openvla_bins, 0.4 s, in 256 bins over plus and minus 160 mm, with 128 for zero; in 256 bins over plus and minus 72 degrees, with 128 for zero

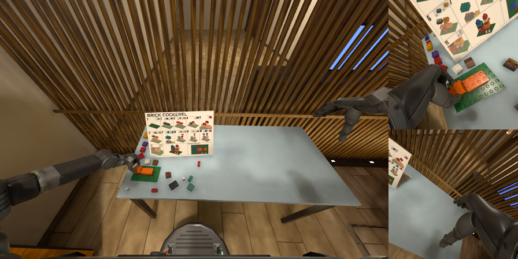R 469 -14 451, 0 70 72, 0 -72 70, 96, tips 15 -12 123, 21 106 124, 4 106 125, -13 107 122, -28 104 102. L -337 227 762, 15 81 56, -9 58 -81, 15, tips 16 -26 124, 15 -67 125, 7 -45 63, -10 -43 56, -22 -41 51. Base. Head 0 46. Camera 759, 0 -70 -72

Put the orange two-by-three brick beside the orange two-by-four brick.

128 128 128 128 128 128 255 128 128 128 128 128 128 128 128 128 128 128 128 128 128 128 132 131 126 131 126 130 1 128 128 128 128 128 128 128 128 128 128 128 128 128 128 128 128 128 128 128 128
